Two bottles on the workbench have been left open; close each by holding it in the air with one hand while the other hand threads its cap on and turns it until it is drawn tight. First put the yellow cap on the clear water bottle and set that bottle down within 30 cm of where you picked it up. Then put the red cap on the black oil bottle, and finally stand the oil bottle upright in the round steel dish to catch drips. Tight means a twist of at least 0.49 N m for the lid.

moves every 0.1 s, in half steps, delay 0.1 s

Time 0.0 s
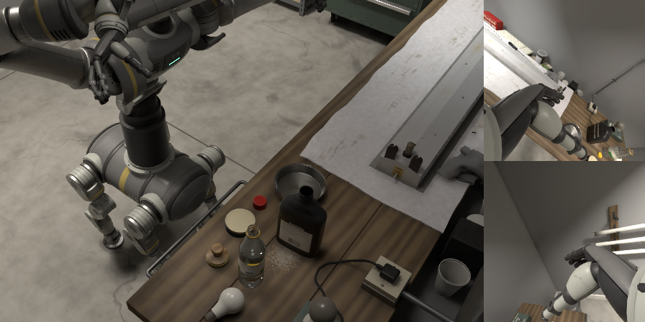C547 R449651433560552440432494427080t513490603i518589604m503590605r489590602l476588586e365656472 L548667544483541411407463501081t513510603i518411604m503411605r489410602l476412586e546700634

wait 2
Li501500500r500509501l500502501
Lm501500500r500536496l502520506
Li502500500m502500500r502554473l505545497
Lr502544457l506552473
Lr502521462l504533460
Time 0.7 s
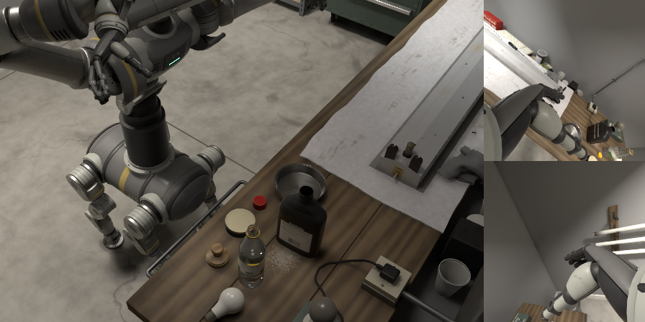C547 R449651433560552440432494427080t513490603i518589604m503590605r489590602l476588586e365656472 L548667544483541411407463501081t513510603i519411604m504411605r489446597l478434591e546700634

Ll501511468
Ll500500488
Li500502501r500499495l500500496
R504512495500496500500 L498504490501504496500i500503501l501499498
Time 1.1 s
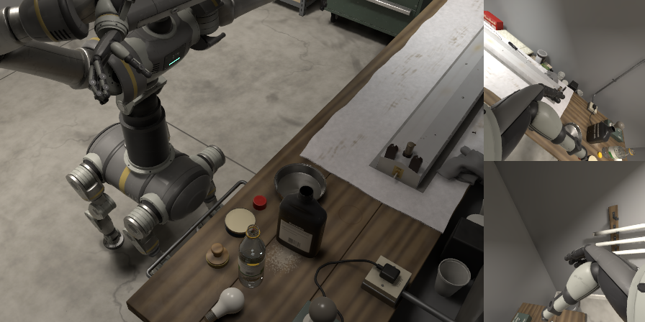C547 R449651433560552440432494427080t513490603i518589604m503590605r489590602l476588586e365656472 L548667544483541411407463501081t513511603i520411604m505411605r491467559l482468552e546700634

R510530485500492497500 L494512476504508490500t500491503i500507502m500504501r500500497
R517550472500486494500 L489520458506514484500t500498501i500502501m500502500r500500499
R523564464499482492500 L486526443507520480500m500501500
R526574461499478492500 L484530436507522477500t500490502i500505501m500506500r500500499l500500499
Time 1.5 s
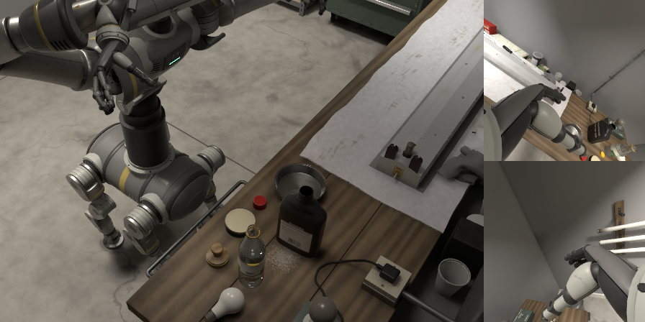C547 R452657430565551443436495423080t513490603i518589604m503590605r489590602l476588586e364661468 L546670539480545413405470506079t513506605i520416606m505413606r491466555l482467550e547701631

R527578460499476492500 L484532433508524475500t500498500i500500499m500501500r500500501l500501500
R528582458498476490500 L481532430508524473500t500497500i500502500m500504500r500500501
R528584456498476490500 L480532429508524473500t500497500m500502500r500499500
R527574463499480492500 L485528439507522477500t500484501i500507501m500509500r500500498l500500498
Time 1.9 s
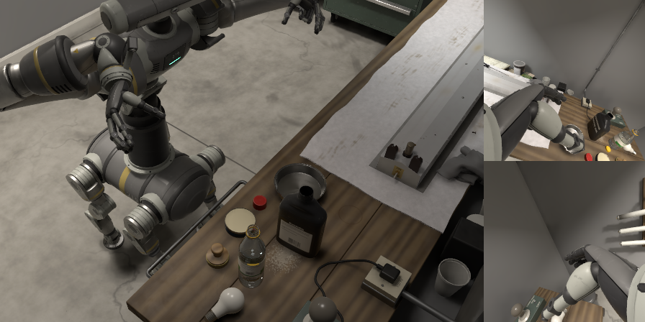C547 R458673421577545455450498413080t513490603i518589604m503590605r489590602l476588586e363682455 L543677525475554420403487522074t513503605i520417606m505416606r492466556l482468550e552703621

R525556474500484494500 L488522453506516481500t500500499i500502500m500501500r500500499l500499500
R519544482498486496500 L491518465505512486500t500497500i500502500m500502500
R516544479500488494500 L489518467503512487500t500507499i500496499r500500501
R518556470501486493500 L487522454506516484500i500500499e508502467
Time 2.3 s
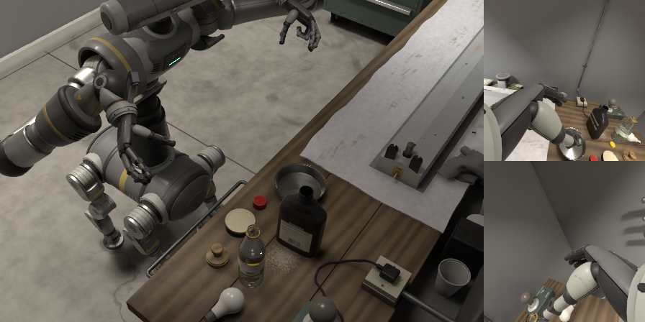C547 R464686415585541466463500407080t513490603i518589604m503590605r489590602l476588586e373718443 L539682514473562426406500534064t513497605i520421606m505420606r492466555l482467550e555705611

R526572464499480492500 L485530439508522478500t500498500i500500499m500502500
R530584457499476492500e514608536 L481540430510524474500t500502500i500499500m500500499
R530584457498476490500e507590541 L477548426508524473500t500499499i500502500m500503499
R527578463498478490500e505572539 L473554428508524473500t500499500m500501500
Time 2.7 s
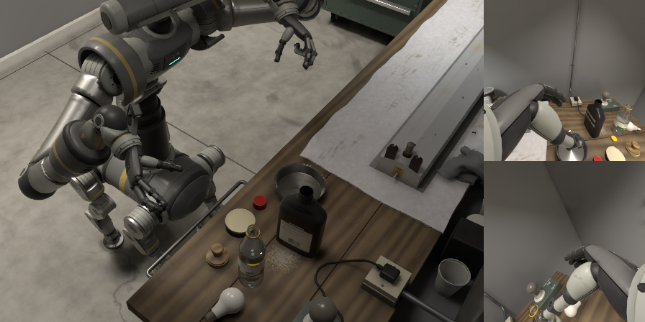C547 R469701408591536479477502403080t513490603i518589604m503590605r489590602l476588586e379741447 L536689502473571434413512548064t513498605i520420605m505422605r492466555l482467550e557706602

R528578468499480492500e504558535 L471562430508524473500t500487500i500509500m500506500r500500499l500500499
R530576475499482492500 L471566430508526473500t500499500i500501500m500502500r500500501l500501500
R529572485500484494500 L471568430508526475500t500499500i500503500m500503500r500500501
R528568492500486494500 L470568428508524475500t500499500i500502500m500502500r500500501
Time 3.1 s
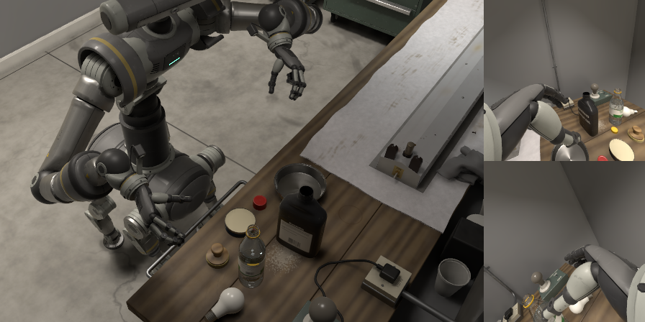C547 R475718401595530493492501400080t513490603i518589604m503590605r489590602l476588586e380755455 L530703486477580444428525565053t513492605i520426605m505426605r492466555l482467550e557711589

R527564494500486494500 L470568428508524473500t501488499i500508500m500507500r500500498l501499498
R525566495500486494500 L470568428508524473500t500501499i500501500m500502500r500500499l501500500e489514440
R525566495500488494500 L470570428508524473500t500500499i500502500m500502500e486512440
R527564497500488494500 L470570428508524473500t499503500i500501500m500501500r500500501l500500501e482514439
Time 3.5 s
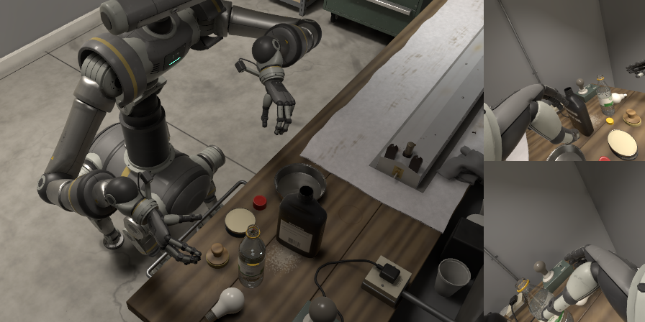C547 R481732400596526504504501400080t513490603i518589604m503590605r489590602l476588586e380761460 L524718471485587453448533579045t513487604i520430605m505430605r492466555l482467549e555715575

R524560497498488496500 L471570430508524475500i500501500m500501500
R520550499500492497500 L471570432507522477500t500497500i500503500m500503500
R515540498500494497500 L473572437507520477500t500493500i500503500
R510524498 L476572442507518480500t500499500i500501500m501500500
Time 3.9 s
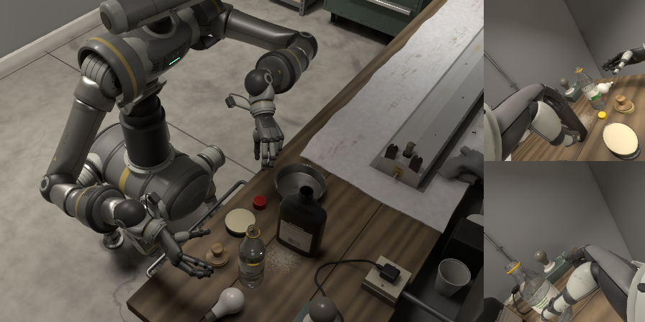C547 R487745400597523511512500401080t513490603i518589604m503590605r489590602l476588586e381763461 L517733456494592461469536588047t512490604i520431605m505431605r492466556l482467550e551719562

R503508500500498500500 L477570448506516484500t500498500i500501500m500501500e476516455
L482560457503512487500t500501500i500501500
L486546467502510489500
L492528479501506493500t500501500
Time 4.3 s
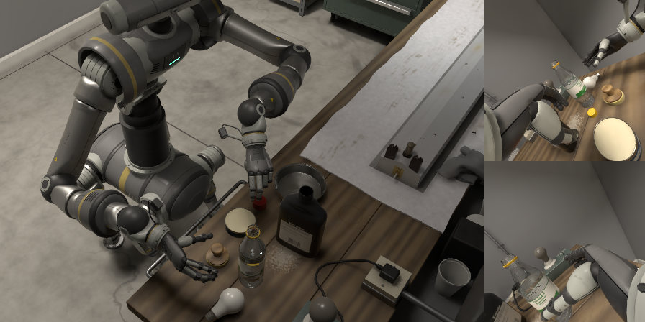C547 R488748400597522513514500401080t513490603i518589604m503590605r489590602l476588586e381763461 L513748444502594465485534593042t513487604i520433605m505433605r492466556l482467550e545723551

L497512492
R500500500 L500502500
hold
Rt500501500i500499500m500499500r500499500
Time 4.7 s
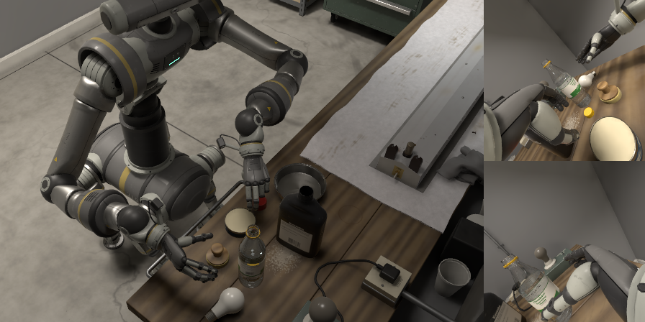C547 R488748400597523513514500401080t513490603i518589604m503590605r489590602l476588586e381763461 L512752442504594466489534593042t512488604i520433605m505433605r492466556l482467550e543724549

R510502501t500503501i500498501l500499500
R524504503t500499500l500499500
R539510505t500502501i500498501m500497500r500498500l500498501
R549512505m500499500r500499500l500501500
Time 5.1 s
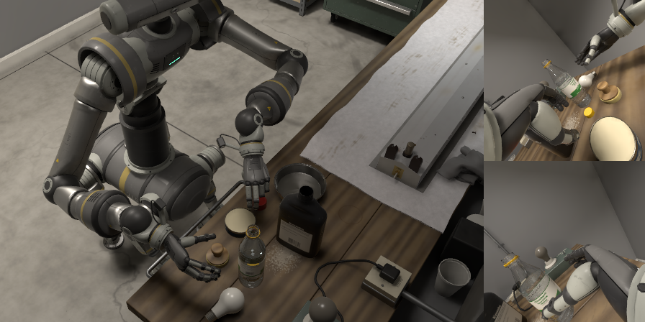C547 R490749400597523513514500401080t513491604i518588605m503589605r490589602l476587586e384764461 L512752442504594466489535593042t512488604i520433605m505433605r492466556l482467550e544724549

R556512506t500502500i500499500r500498500l500499501
R560514507t500510502i500494501m500497500r500497500l500497502
R559514509500498500500t500502500i500499500m500498500r500498500l500499500
R553512506t500505501m500499500r500498500l500498501
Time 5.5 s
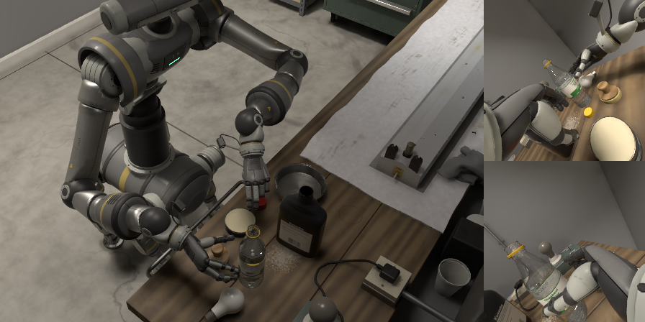C547 R502752401597523513514500401078t513494604i518583606m503587605r490586602l476586587e395769461 L512752442504594466489534593042t512488604i520433605m505433605r492466556l482467550e544724549

R546508505t500514501i500499500m500497500
R539506507t500498500i500505499m500498500
R530504505t500499500m500499500r500498500l500501500
R523504504t500492498i500505498r500499500
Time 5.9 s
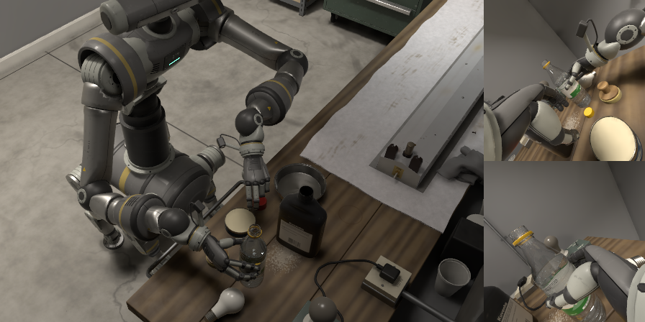C547 R512753403596522514515500401066t513502606i517579607m503584605r490585602l477582589e405771461 L512752442504594466489535593042t512488604i520433605m505433605r492466556l482467550e544724549

R513500501t500499500i500504499m500499500r500498500l499500500
Rt500507501i500499500m500497500r500497500l500498501
Rt500515502i500496501m500495500
Rt500515501i500493501
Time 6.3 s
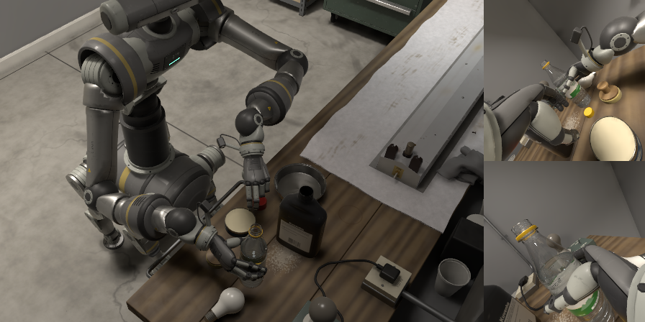C547 R515754403596523514515500401073t513498605i517585606m503583605r490582602l476582589e408772461 L512752442504594466489535593042t512488604i520433605m505433605r492466556l482467550e544724549

R500500500t501522499i500487502m500494500
Rt501532496i500480502m500492500
R500494500i500482502
R500484500t501531492i500477499m500491499r500497500l500498501e498492493
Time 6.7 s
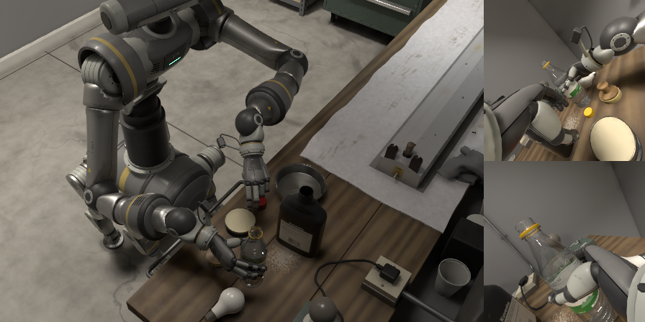C547 R515754403596523514515500401055t513510606i517579607m503576605r490581602l477581589e408772462 L512752442504594466489535593042t512488604i520433605m505433605r492466556l482467550e544724549

R500468497t503530492i499476499m500492499r500494500l500495502e501488487 L499504492504500501500
R498452496i499478498m500492499l500498501e506486484 L499510483510500501500
R499446492t506529493i499484499l500497501e508480478 L499520470514500502500
R502442483500498500500 L500528460519500503500
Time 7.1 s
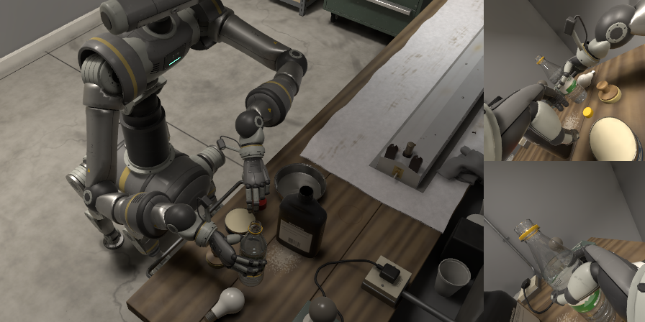C547 R515748403596522514514500401046t511513605i517572606m503572605r490576602l476579590e409770459 L512753440504595469489531594042t512488604i520433605m505433605r492466556l482467550e542723547

R502448473500496500500r500495500 L500530455521500503500
R503454466500494500500l501497501 L500530452523500501500
R502466464499492502500 L500532452523500501500
R502476464499492502500 L501530453521500503500
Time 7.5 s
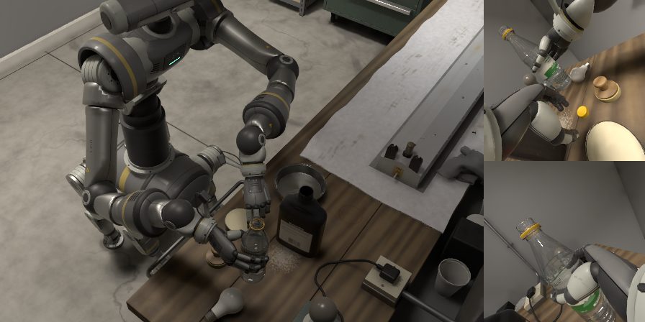C547 R516737397596522517517500401046t513513605i516572606m503572605r490575602l476578591e411763452 L512760431502599484488516598042t512488604i520433605m505433605r492466556l482467550e534721536

R500486476500494500500 L500526460519500503500
L499520470514500502500
R500498500 L499512483507498501500
L500504494503498500500
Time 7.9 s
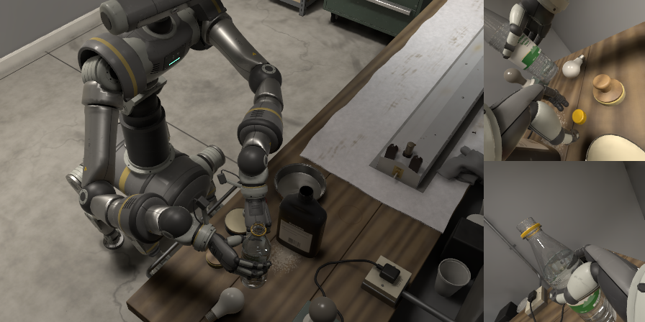C547 R516734392595522521522500402046t513513605i516572606m503571605r490574602l476577591e411758448 L511766423500600499488501599042t512488604i520433605m505433605r492466556l482467550e521720524

hold
Rt502529493i501485500r500496500l500499500 L502500501
hold
L501506498
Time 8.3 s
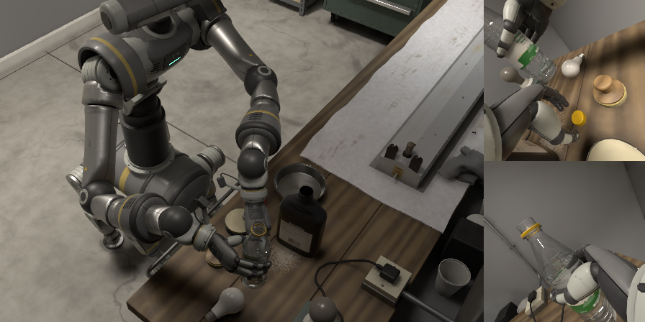C547 R516734392595522521521500402046t513513605i516572606m503571605r490574602l476577591e411758448 L511766422500600500487500599042t512488604i520433605m505433605r492466556l482467550e519720523

L500514497
L500522494
L499530492500502500500
L499532492
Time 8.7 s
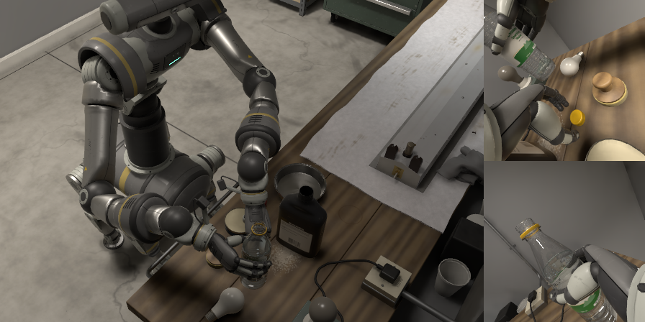C547 R517734392595522521521500402046t512513605i517573606m503571605r490574602l476577591e411758448 L512769421500600500487500599042t512488604i520433605m505433605r492466556l482467550e517722522

L499532492
L499528492498500499500
L500524494
L500514497
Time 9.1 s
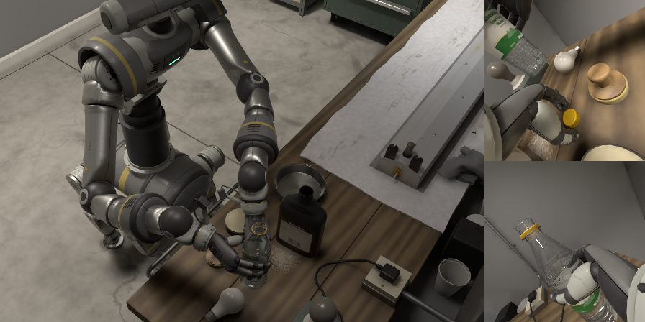C547 R517734392595522521521500402046t512513605i517573606m503571605r490574602l476577591e411758448 L512776419500600500488500599042t512488604i520433605m505433605r492466556l482467550e513725520

Rl501500500
Lt500499500
Li500501500
Lt500496500i500504500m500504500
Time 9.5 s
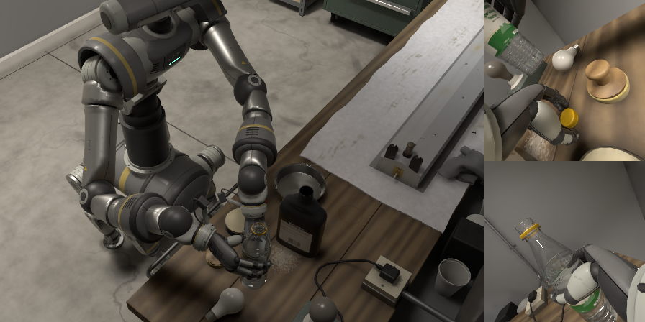C547 R516734392595522521521500402046t512513605i517573606m503571605r490574602l477578590e411758448 L512778419500600500488500599042t512488604i520434605m505433605r492466556l482467550e512726520

Lt500495500i500505500m500505500
hold
Lt500495500i500505500m500505500
Li500505500m500505500
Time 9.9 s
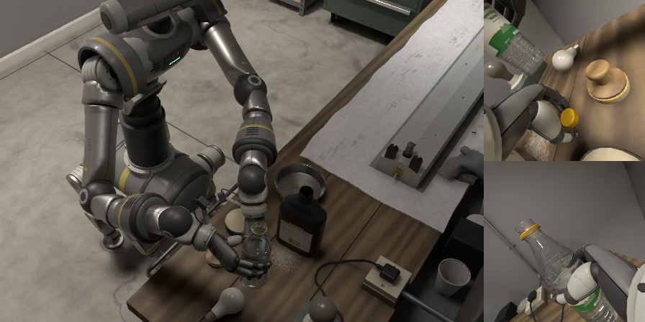C547 R516734392595522521521500402046t512513605i517573606m503571605r490574602l477578590e411758448 L512778419500600500488500599036t512486604i520437605m505438605r492466556l482467550e512726520

Rl499500501 Lt500496500
Lt500495500
Lt500497500
Lt501483496i499509498m500507498r500500498l500500499
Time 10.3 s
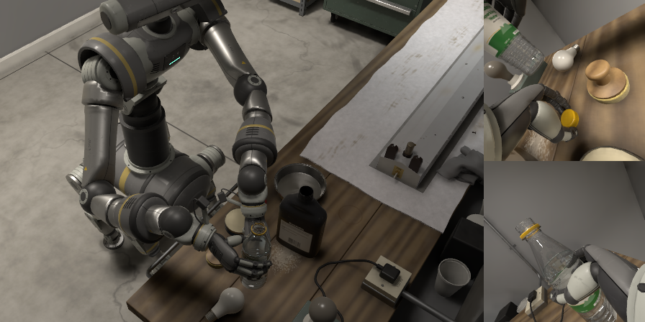C547 R516734392595522521521500402046t512513605i517573606m503571605r490574602l476579590e411758448 L512778419500600500488500599029t512484605i520441605m505442605r492466556l482467550e512726520

Lt503472491i498514496m500513495l500500498
L500494500t503472491i499514496r500500497l501500498
L500480503t502477493i499513497l501500498
L499460510500498500500t502482495i499511497m499509497r500500498l501500498e529476509
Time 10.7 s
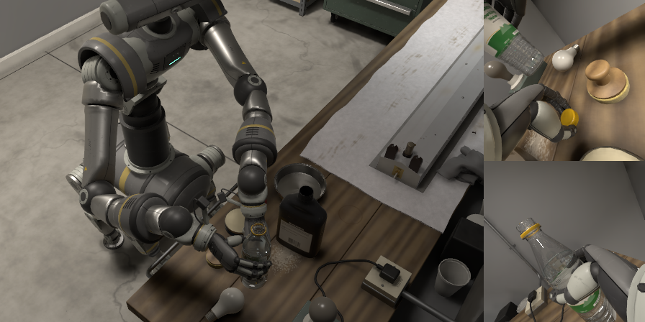C547 R517734392595522521521500402046t513513605i517573606m503571605r490574602l476579590e411758448 L511777419500600500488500599024t513480604i520443605m505444605r492466554l482467548e512726520

L499444520500496500500t501486497i498508498m499507498r500500498e542468518
L499432534500494500500t501490498i498506499m500505499r500500498l500500498e554464529
L497422546500490500500t501493499i499504499m500503499r500500498l500500498e561460537
L497418556500486500500t501495499i500503499m500502499r500500498e559456541
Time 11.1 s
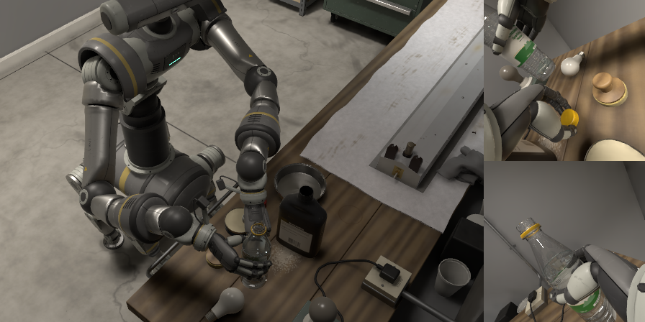C547 R516734392595522521521500402046t513513605i517573606m503571605r490574602l476579590e411758448 L511766423500600500485500599025t512481605i520443606m505444605r492466551l483467546e521720524

L498418560500484500500t501496499r500499499l500499499e552456540
L502418555502480501500t500496499i500502499m500501499l500499500e541454536
L506420551502474501500m500501500r500499501l500499501e529454528
R495500512 L511424542502470501500t500492499i499504500m500503500e520454520
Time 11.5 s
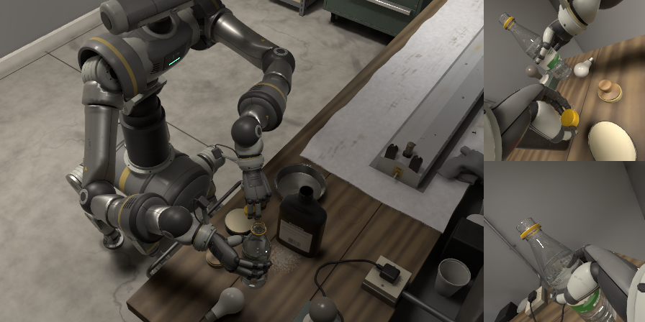C547 R516734392595522521521500402046t513513605i517573606m503571605r490574602l476579590e411758448 L511748435500600499473501596026t513482604i520443605m505444605r492466550l482466545e532710532

R489500530500498500500 L514426536500466500500t501488498i499506499m500505499r500499500e509452514
R483500549498496499500 L514428533500462500500t501486497i499508498m500507498r500499498l500500499
R477498562498496499500 L514426533500462500500t501489498i499506498m500505498l500500498
R477502572500494500500t501528493l501500500 L516430533502462501500t501493499i499505499m500503499r499500498
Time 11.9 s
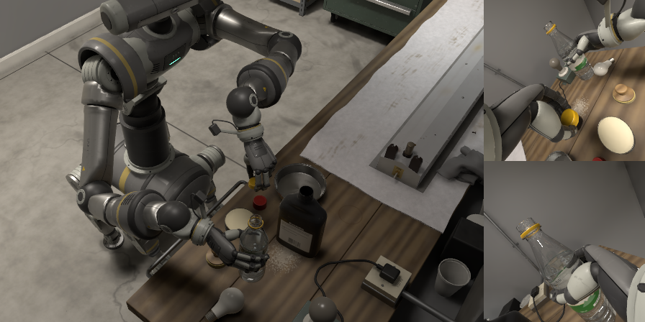C547 R515734398595522522523499403046t513513605i517573606m503571605r490574602l476579590e408760450 L514732443500600499449501586025t513481604i520443606m505444605r492465550l482466546e535700536

R481502576498494499500 L518430531503462500500t500495499i499503499m500502499
R486504580498492499500 L516436530501462498500t500496499r500500501
R493506581498492499500 L513444527500464500500t500496499i499502499m500501499l500500501e490458502
R501506581500492500500t503528493l500501500 L514458523500464500500r500500503l501500502e489464501
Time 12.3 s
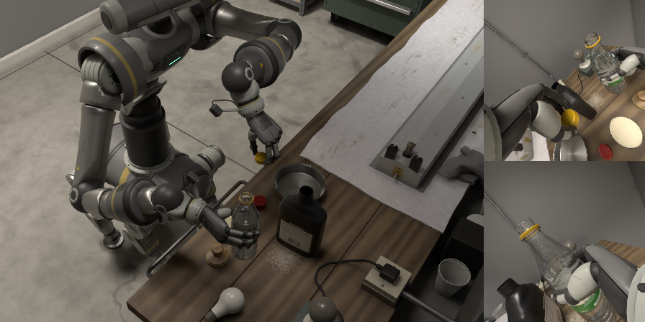C547 R510735415594521526527499404046t511513605i517572606m503571605r490574602l477580590e400766456 L518717450500600500427500568026t512482605i520443605m505444605r491465548l482466544e534691537

R511510581500492500500 L517470520500462500500t501491498i500504499m500503499r500500502e489472498
R518510580500492500500 L514482517500462500500t501487498i499507499m500506499r499500500l501500500e486470495
R522510575500494500500 L514486515501462498500t501482496i499510498m500508497r500500498l500500499e482460500
R526506571500494500500 L514486515501462498500t501483496l500500498e477452502
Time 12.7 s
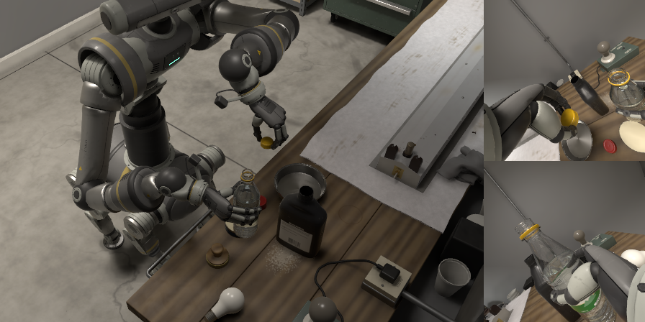C547 R512738433593521531532499405046t511513605i517572606m503571605r490574602l476580590e401772463 L521710455500600500411500545025t513481604i520443605m505444605r492465551l482466546e532684537

R531506567500494500500 L512488516500464500500t501486497i499508498m500506498r500499498e476452500
R538504563 L514488515500464500500t501490498i499506499m500504499r500499498l500499499e477466499
R541504560500498500500t504528493 L514488512500466500500t500493499i499504499m500503499l500499499e483484493
R538504557500496500500 L511492512500472500500t500495499i499503499m500502499e488494492
